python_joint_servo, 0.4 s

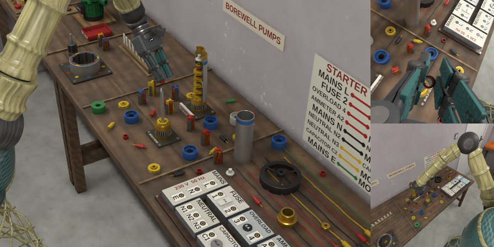R joints 145 3 22 111 -57 -67 145, 676 -203 265, 0 -62 -79, -100 -1 0, 18. Torso joints 639. Base. Camera -386 -1409 1248, 56 58 -59, 72 -70 -1
arm.servo_j([2.537, 0.056, 0.375, 1.934, -0.992, -1.178, 2.530])
arm.gripper.move(0.018)
torso.move(0.639)
base.move(0.000, 0.000, 0.000)

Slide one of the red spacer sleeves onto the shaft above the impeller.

arm.servo_j([2.521, 0.049, 0.373, 1.936, -0.997, -1.161, 2.546])
arm.gripper.move(0.000)
torso.move(0.638)
